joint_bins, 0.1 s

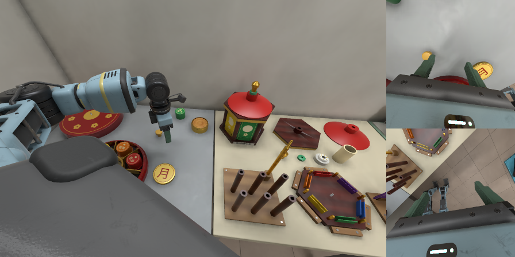R joints 131 64 -85 124 -73 102 -119, 389 -290 282, 1 1 -100, 0 -100 -1, 110. L joints 85 67 -68 109 78 -89 5, 454 373 80, 0 0 -100, -57 -82 0, 72. Torso joints 430. Base. Head 34 46. Camera 168 45 541, 57 39 -72, 56 -83 0

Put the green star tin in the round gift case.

128 128 128 128 128 128 128 255 136 119 124 107 129 128 116 167 128 128 128 128 128 128
